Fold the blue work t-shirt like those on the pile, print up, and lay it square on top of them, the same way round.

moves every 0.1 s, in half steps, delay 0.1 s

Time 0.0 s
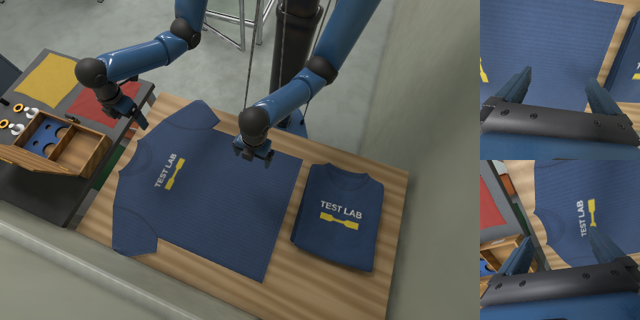C568 R406680360500600500590500457094e455644419 L508689328500600500590500457094e560651385

hold
R500500503500496500500 L503500500500504500500
R500502506500488500497 L510502499500510500497
R498506507500484500500 L514504498500516500500
R499508508500480500496 L516506497500518500500
R498512510500478500500 L519510497500520500500
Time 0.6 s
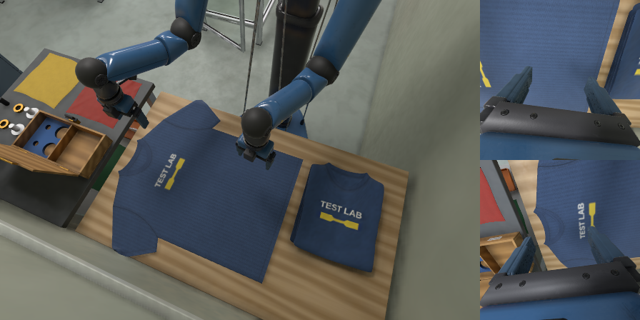C568 R406681361500600500594500466089e455645420 L510690328500600500586500449091e561652385

R496514511500476500497 L520512499500522500496
R498516513500474500500 L520514499500524500500
R498520513500474500500 L521516497500524500497
R496524514500472500500 L523518496500526500500
R496526514500470500495 L524520495500528500497
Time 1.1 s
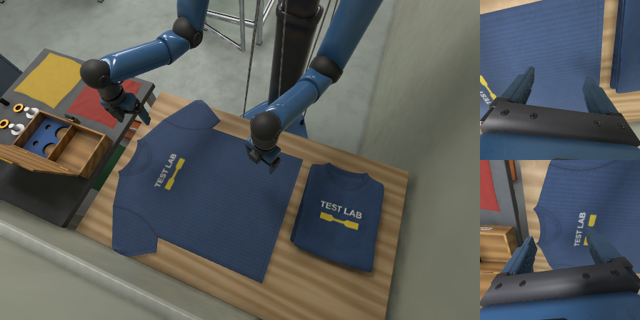C568 R405686365500600500599500490086e456646422 L516694327500600500572500431084e564653387

R496528514500468500500 L527524495500530500500
R496530514500466500497 L529526496500530500500
R497534515500466500500 L527528498500532500500
R497536515500466500497 L529530496499532498495
R496538517498466501500 L529532496499532498500
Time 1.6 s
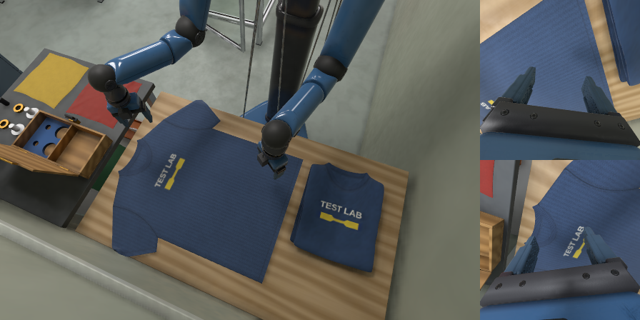C568 R404695369501600500598499522075e457648426 L523701326500600501549501413076e568654390

R496538517498464501497 L529532496500532500497
R496542517500464500500 L527532495498534501500
R495542515500466500500 L529536496500534500497
R496542514500466500500 L529536496500532500500
R497542515500466500495 L527534495500530500497
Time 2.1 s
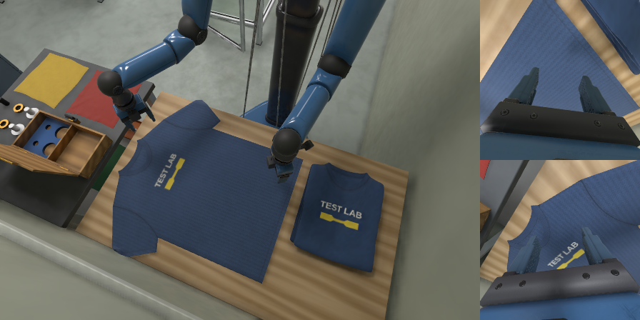C568 R402706373500600500585500553072e459649429 L531711325500600500518500402070e572655392

R497544515500466500500 L527534495500530500500
R497544515498468501500 L526536496500530500500
R496540514498470501500 L524534497499528498500
R496538514501472502496 L524532497497526500496
R495538512501472502500 L523532496498526501500
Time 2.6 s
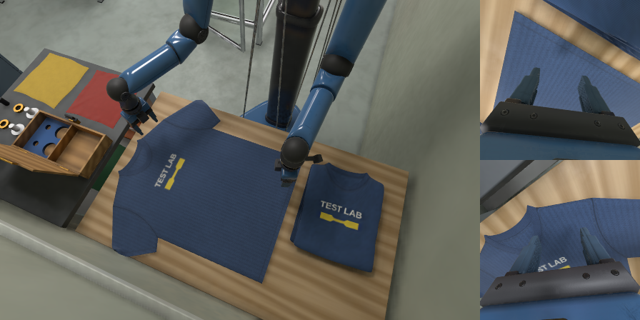C568 R402718377500600500564500577063e459650431 L538720323500600500490500401063e574656394

R496536511500474500500 L521530497500524500500
R498534510500476500500 L519526497500522500500
R498532510498478501497 L517526498500520500497
R497528508498482501500 L516524497500518500500
R499524508500484500500 L514520498500516500500
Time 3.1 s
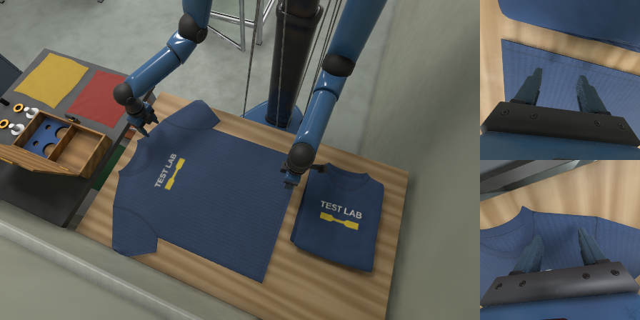C568 R401728380500600500544500590060e459650432 L544729323500600500468500405060e576656394

R500516506500488500500 L510514499499510498500
hold
hold
R500500500
R500504500 L500502500
R500506500 L500506500
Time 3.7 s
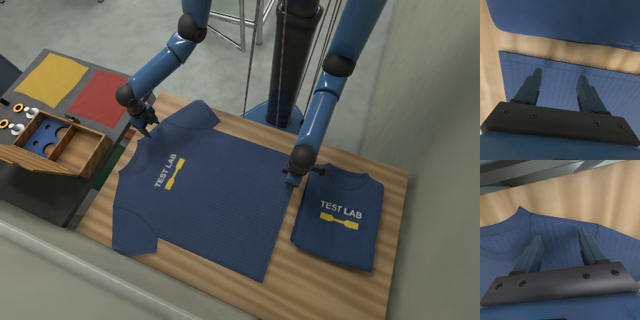C568 R401731381500600500538500593060e458650432 L545731322500600500463500407060e576656394

R500512500 L498512501
R500518500 L498518501
R500522500 L498522504
R500522500 L498522504
R500520500 L498522504
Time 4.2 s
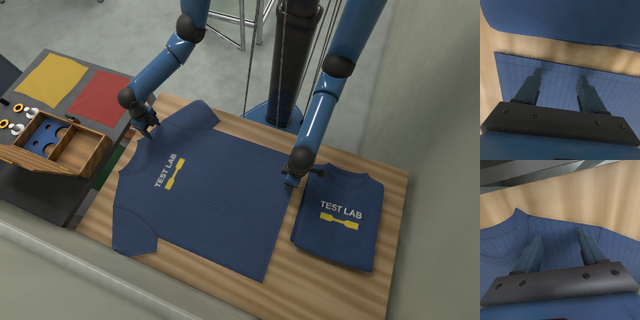C568 R400735381500600500538500593060e457649431 L545735323500600500463500407060e576656394

R500518500 L498518501
R501514502 L500514503
R500510500 L501508502
L501506502
hold
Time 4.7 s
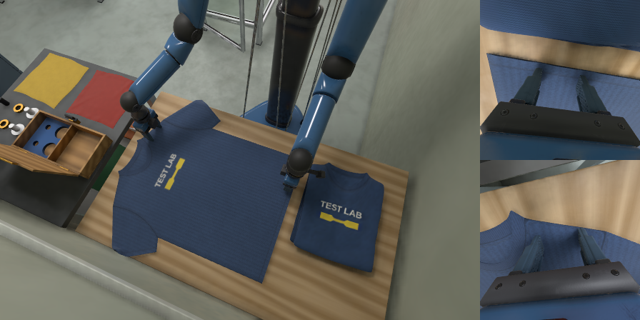C568 R400739381500600500538500593060e455648429 L545739323500600500463500407060e575655392

hold
R500506500500500500494 L500506500501500502494
hold
hold
R500504500
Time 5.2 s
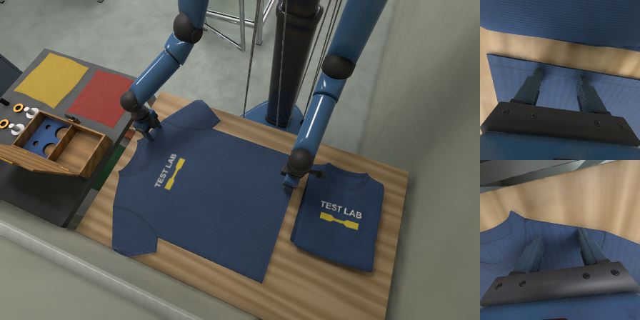C568 R400739381500600499538501593060e455648429 L545739323500600500463500407060e575656392

hold
R501506502502500499497 L500504503
hold
hold
hold
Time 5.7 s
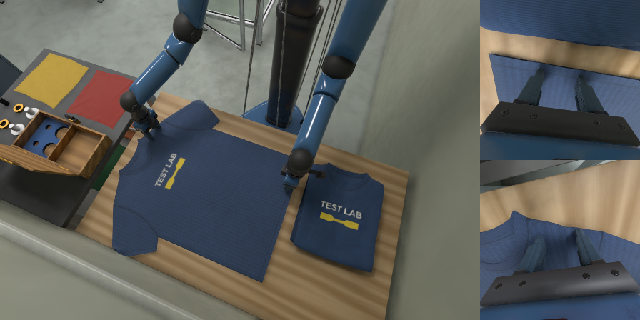C568 R400739381500600500538500593052e455648429 L545739323500600500463500407054e575656393

hold
R501504502500500500496 L501504502500500500494
hold
hold
hold
hold
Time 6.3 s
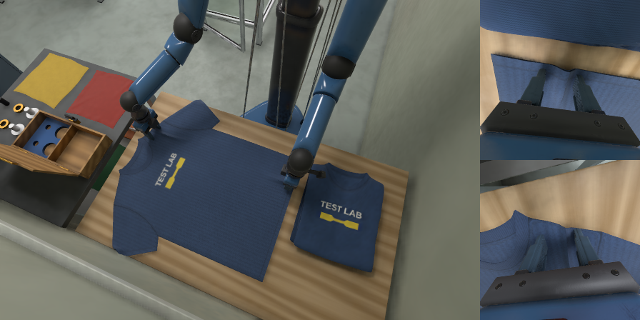C568 R400739381500600499538501593048e455648429 L545739323500600500463499407048e575656393

hold
R501504502501500502494 L500504503502500499494
hold
L501504502500500500497
hold
hold
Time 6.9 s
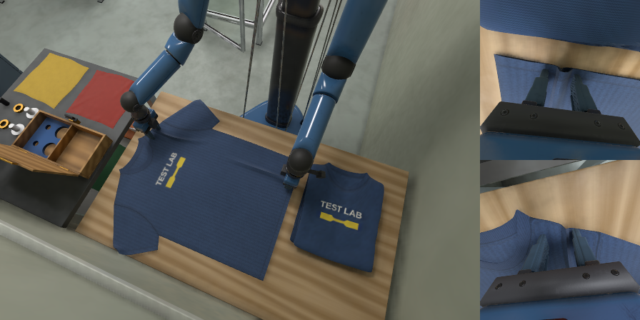C568 R400739381499600500538501593042e455648429 L545739323500600500463500407040e575656393

hold
R500504500502500499494 L501504502500500500496
hold
hold
R501504502
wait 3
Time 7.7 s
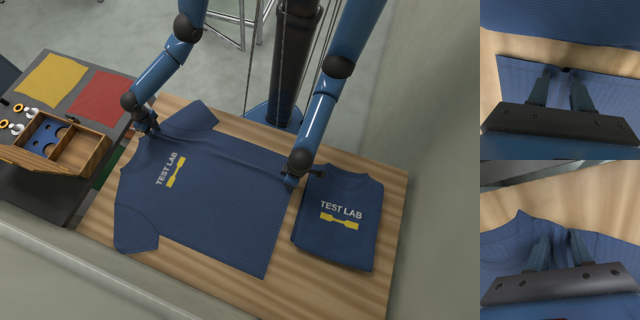C568 R400739381500600500538500593036e455648429 L545739323500600499463499407036e575656393

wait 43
R501504502500500500494 L501504502502500499494
hold
hold
hold
R501504502500500500497
hold
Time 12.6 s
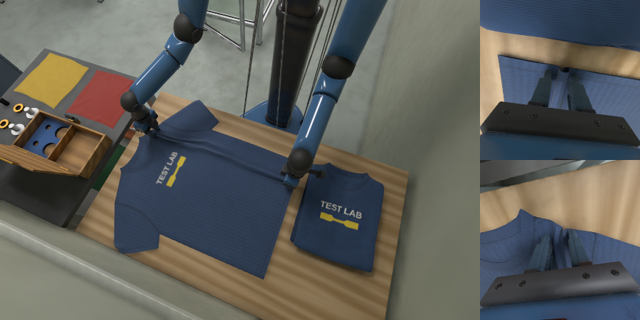C568 R400739381500600500538500593031e455648429 L545739323500600500463500407030e575656393

R501504502502500499496 L500504503500500500494
hold
hold
hold
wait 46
R500504500500500500494 L501504502501500502494
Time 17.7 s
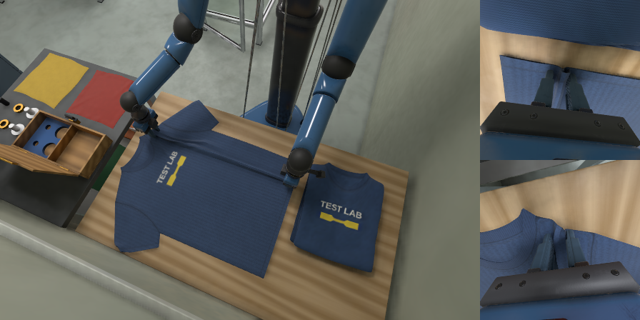C568 R400739381500600500538500593024e455648429 L545739323500600499462500407024e575656393

hold
hold
L500504500502500499500
L500504500502500499497
R501504502500500500497
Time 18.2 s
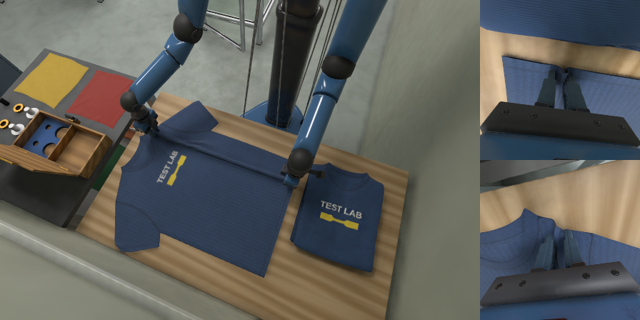C568 R400739381500600499538500593019e455648429 L545739323500600500462500407016e575656393

L500504503
hold
hold
R501504502502500499496 L501504502500500500496
hold
hold
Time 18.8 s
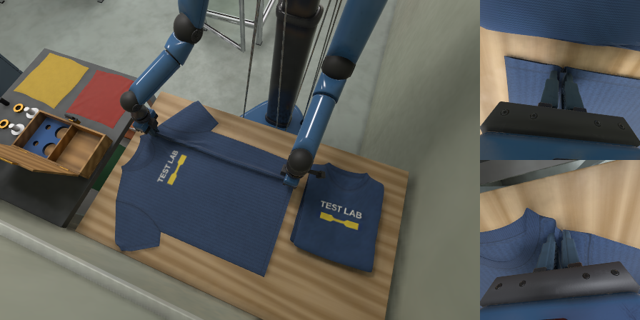C568 R400739381500600499538500593012e455648429 L544739323500600500462500407012e575656393

R501504502501500502496 L501504502500500500496
hold
R501504502500500500497 L501504502502500499497
hold
R501504502502500499503 L501504502500500500503
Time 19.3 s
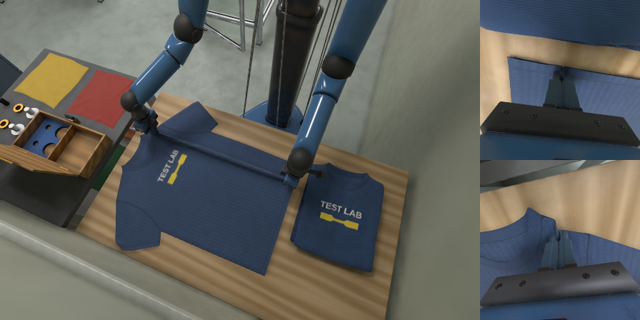C568 R400739381500600499538501593005e455648429 L545739323500600500462500407004e575656392

R501504502502500499495 L501504502500500500495
hold
hold
hold
hold
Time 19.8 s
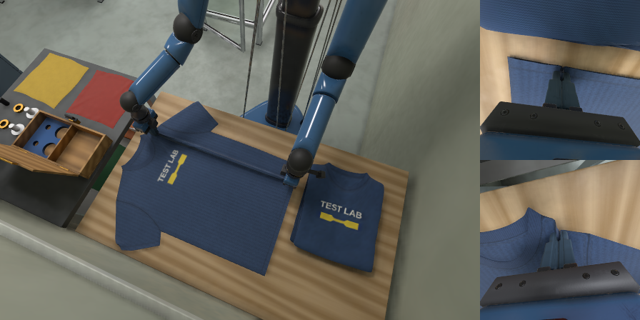C568 R400739381500600500538500593004e455648429 L545739323500600500462500407004e575656393

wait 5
R500496500500500500500 L500496500
R500486497498500501500 L499486498498500501500
R498476494497500503500 L498478494497500503500
R498470494494500502500 L499470493494500502500
R496466493494500502500 L498464491494500502500
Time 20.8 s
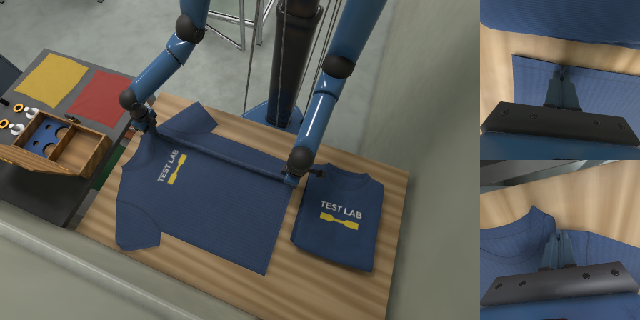C568 R400736380499600498538502593004e457649431 L544736322499600498462498407004e576656394

R496462490494500502500 L495462491494500502500
R494456487494500502500 L495458488494500502500
R493454485491500502500 L495454485493500504500
R494452484491500502500 L493450482490500504500
R494448484491500502500 L493448482490500504500
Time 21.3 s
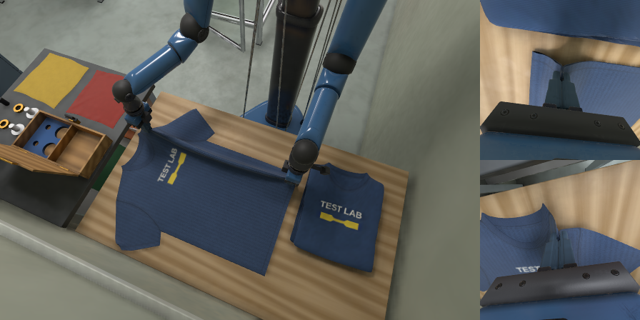C568 R398722376496599490537511592004e460651434 L543722318496599490462489408004e577656397

R493444480490500504500 L493446480490500504500
R490442477488500505500 L492444478490498504500
R489442475490500504500 L490442477490500504500
R488442474490500504500 L491442474490500504500
R489444472488500505500 L489442469488500505500
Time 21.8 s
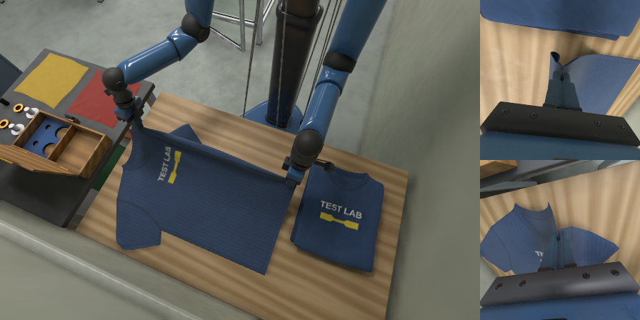C568 R396708370493598482537520591004e461651434 L540708313493598481463480409004e577656397

R489444472488500505500 L489442469488500505500
R488444471490500504500 L489444472490500504500
R488444471490500504500 L489446472490500504500
R489448472490500504500 L488448471491500505500
R489452472491500505500 L489452472491500505500
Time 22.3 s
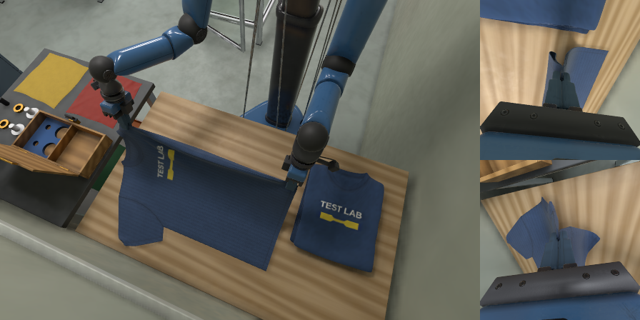C568 R393691361489595471536531588004e458650431 L537691304488595471464469412004e575655392

R489454472491500505500 L489454472490500504500
R489456475491500502500 L489456472491500502500
R489460475491500502500 L490462477493500504500
R490466477493500504500 L492466478493500504500
R493470480494500502500 L493470480494500502500
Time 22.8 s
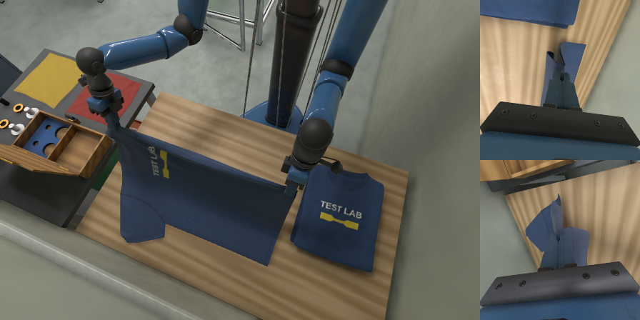C568 R390680354485592464535539585004e455648428 L534680297485592464465461415004e573654387

R494474484494500502500 L493472482494500502500
R494478487 L495478485
R495482488496500501500 L496484490496500501500
R498490494 L498490494
hold
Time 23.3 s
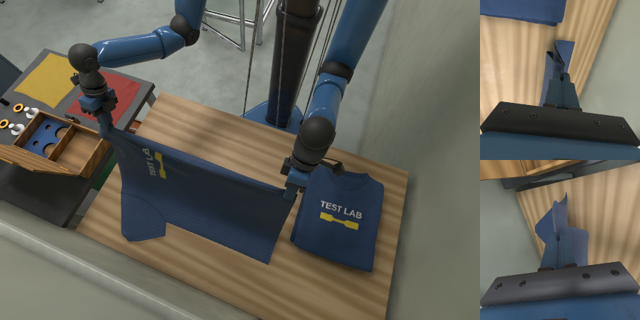C568 R388675351485591461534542584004e453646426 L532675293484591461466458416004e571653384

hold
hold
hold
hold
hold
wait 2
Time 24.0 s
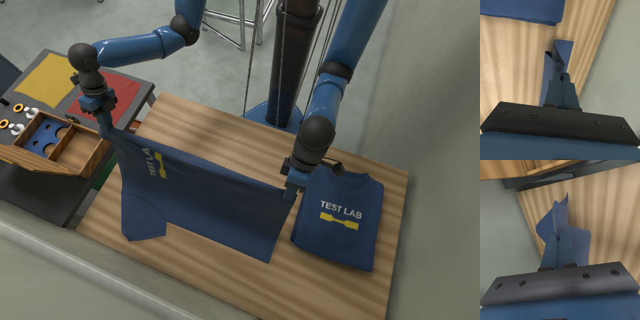C568 R388675351485591461534542584004e453646426 L532675293484591461466458416004e571653384

hold
hold
R502502506 L502504506
R505508512498500501500 L505508512
R506512516 L507512518
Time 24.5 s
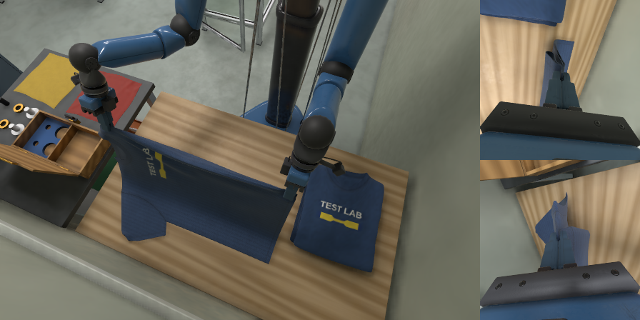C568 R389676351484591461534542584004e453646426 L533676294484591461466458416004e571653384

R507514520498500501500 L510514521
R510516523 L510516521497500500500
R510518523498500501500 L510520523496500501500
R511522528 L511522528
R511524531496500501500 L513524531498500501500
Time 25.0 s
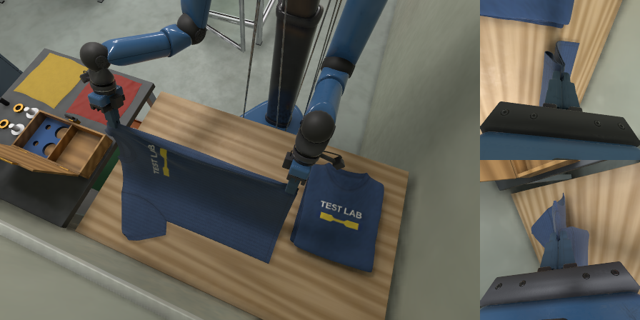C568 R391680357484590460533544584004e458650431 L535681300483590459466456417004e575655391

R512526532 L515526532498500501500
R514530535 L513528534496500501500
R516530537497500503500 L514530535
R514532538 L516532537496500501500
R516534539496500501500 L516534539
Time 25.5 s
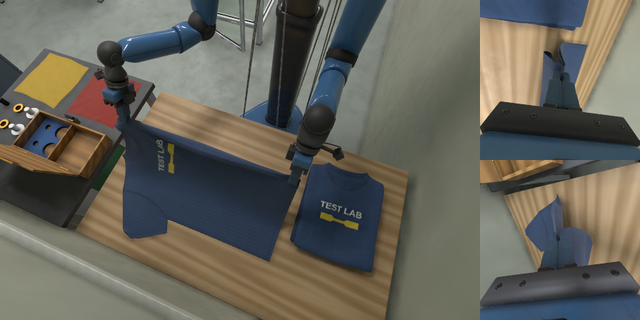C568 R395690368483589457533546582004e467654441 L539690310483588457466453418004e581657406

R516536539 L517538541497500503500
R516538539496502501500 L517538541497500503500
R517540541 L517540541496500501500
R515540542497500503500 L517540541496500501500
R515540542495500504500 L518540542496500501500
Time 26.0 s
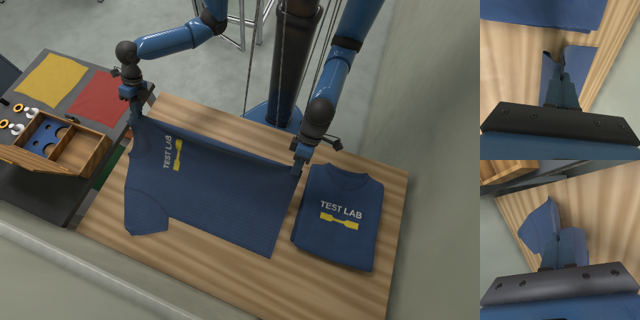C568 R399700378482587455533549581004e475656448 L543700320481587454467451419004e586657418

R517542541494500502500 L517542541494500502500
R517542541496500501500 L517542541
R517542541496500501500 L517542541496500501500
R516542539495500504500 L516542539494500502500
R514542538495500504500 L514540538494500502500
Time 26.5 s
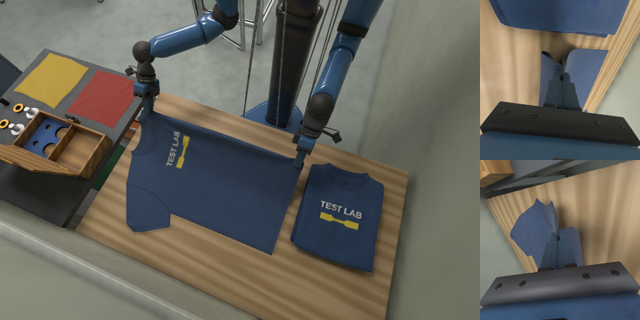C568 R404711389480585451532553578004e485657455 L548711331480585451468447422004e593654431

R514540535496500501500 L514542538496500501500
R514540535496500501500 L514540535496500501500
R513540534495500504500 L513538534494500502500
R512536532495502504500 L512536532
R512534529496502501500 L512534529497500503500
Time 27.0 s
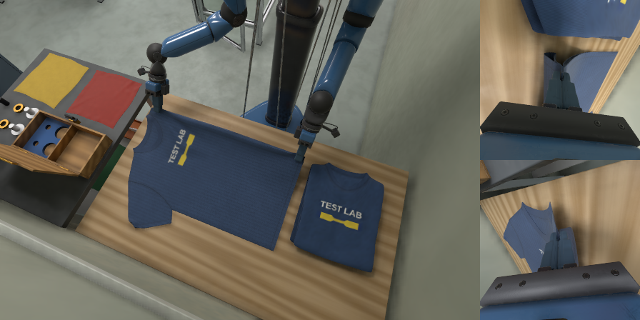C568 R408723399478582447530557576004e492657459 L552723341479582447469443424004e598650440

R512532529496500501500 L512532529496500501500
R511528528 L512528526496500501500
R511526525498500501500 L511526525497500503500
R507518518 L508524522497500503500
R502508509498500501500 L505514512
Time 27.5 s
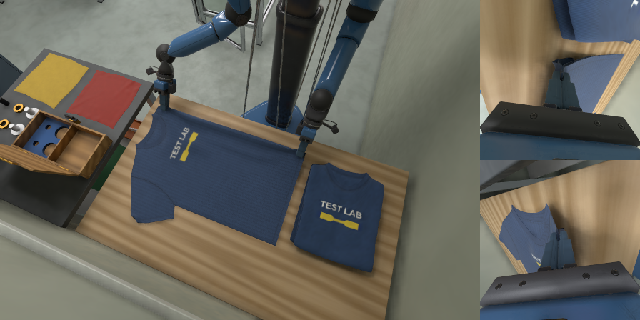C568 R411731406477580445530560574004e497657459 L555732349477580444470440426004e601648445

hold
hold
L500498500
hold
hold
hold
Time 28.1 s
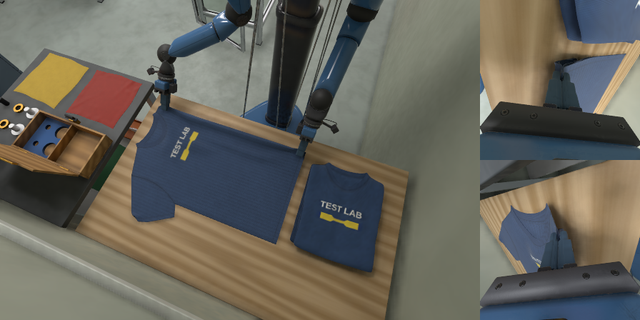C568 R411732407477580444530560574004e497657459 L555732350477580444470440426004e601648445

L501500502
R501506504502500499500 L501502504503498497500
R502512509505500496500 L502506506505498496500
R504514510507500496500 L502510506507500496500
R504514510509500495500 L504514507510500496500
R504512510510500496500 L504512507510500496500
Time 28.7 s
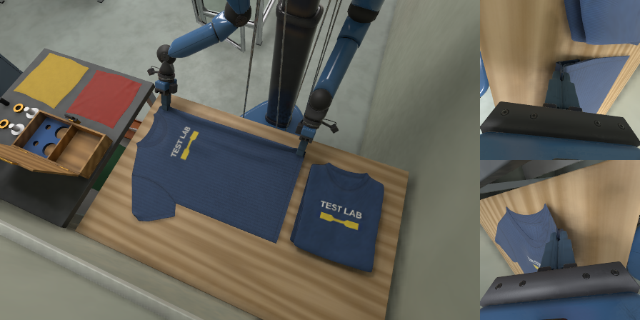C568 R411734408479582447531557576004e496657458 L556734351479582447469443424004e601648444

R504508507509500498500 L504508507507500496500
R503504503 L501504504
R501500502502500499500 L500502503502500499500
L500500500
hold
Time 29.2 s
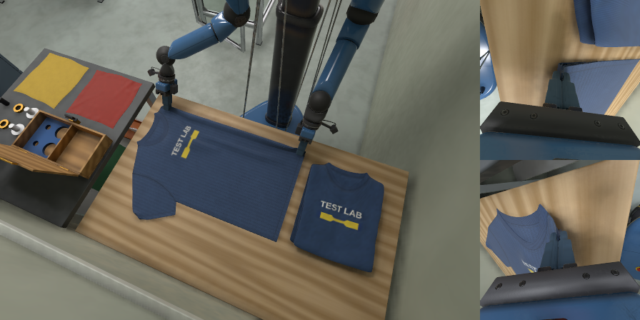C568 R412736410481586452532551579004e495657458 L556736352481586452468449421004e600649443

hold
R500500500500500500511 L501500502501500502511
R500500503502500499522 L501498502503500500522
R500498503 L503498503
R501496502503500500518 L500498503502500499526
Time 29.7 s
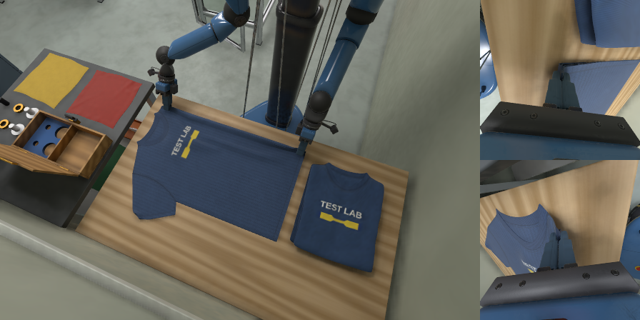C568 R412736410482586453533551580019e495657458 L556736352481586453468450420004e600649443

R503496503 L501496504
R501496504502500499500 L503494503502500499500
R502494506503500497500 L502494506504500499500
R504492507506500498500 L501492507506500498500
R505488512510500496500 L504486510509500495500
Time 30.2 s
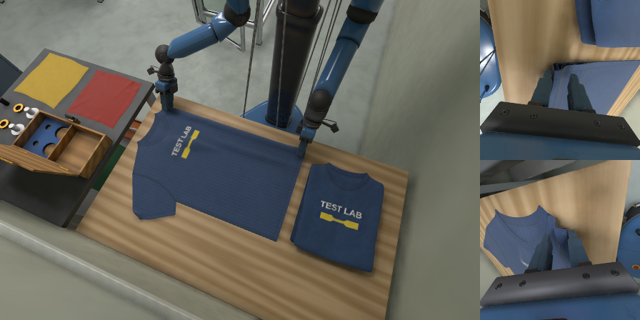C568 R413734411483588455533548581030e496657459 L557734354482588456467452419030e601648444

R503480513512500495508 L506480513512500495508
R506474513513500494500 L506476513515500495500
R506470513516500494516 L505470512516500494516
R502468509518500493500 L504468510518500493500
R501470504518500493506 L502470506518500493512
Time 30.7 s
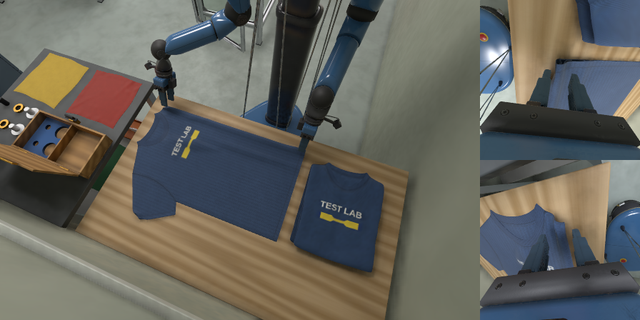C568 R414729414486593465535537586046e496657459 L558729357487593466465463414039e600648444

R500474500516500494500 L499474498515500495500
R497478497512500495500 L499478496512500495500
R497486497507500496500 L500488497507500496500
L499496498
hold
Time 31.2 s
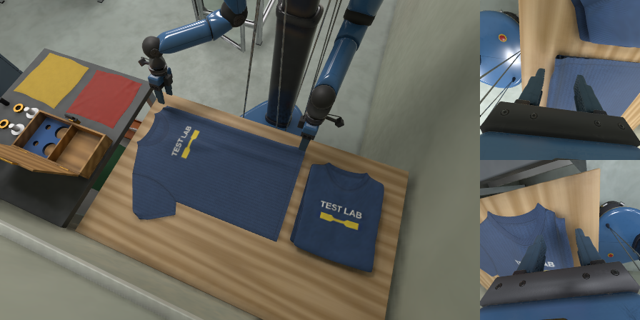C568 R414722414491597478537524590052e492657459 L558722357491597477464475410051e598650441

hold
B500499500
B505492503
B513480508
B520468512
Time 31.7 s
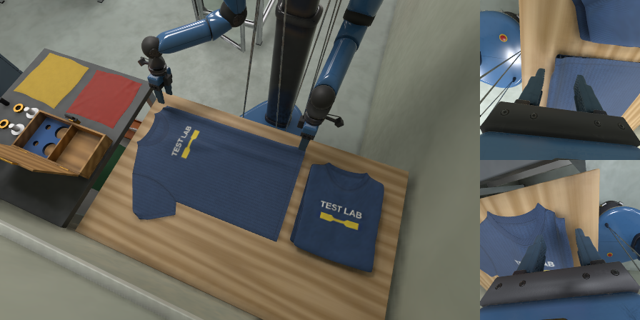C568 R413722414491597478536524590052e491657458 L558722357491597477464475410051e597650441

B525460514
B527457516
B526459515
B520467512
B512480508
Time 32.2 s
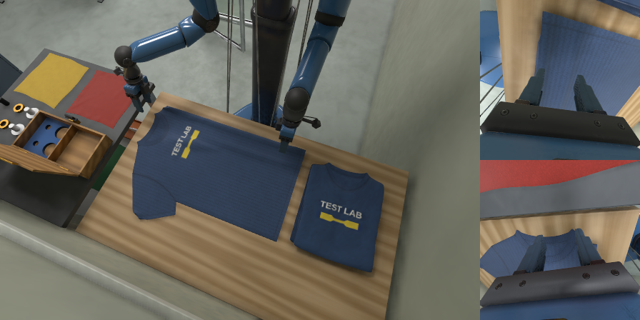C568 R387723403493597477531524592052e462657451 L534722354493597477469476408051e569650440

hold
hold
hold
hold
hold
